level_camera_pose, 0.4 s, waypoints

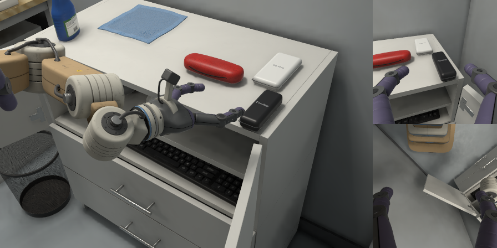R -170 214 227, 0 100 0, -16 0 99, 126, tips 0 -74 146, 0 74 147. L 35 448 598, 74 23 64, 65 1 -76, 87, tips 0 55 146, 0 -49 147. Camera 1340, -3 65 76, 100 5 0
R458553307500600500484500599126t500500500i500500500 L509612399574523564565501424087t500500500i500500500

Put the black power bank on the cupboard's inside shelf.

L521617402556533576580500440069t500494500i500509500
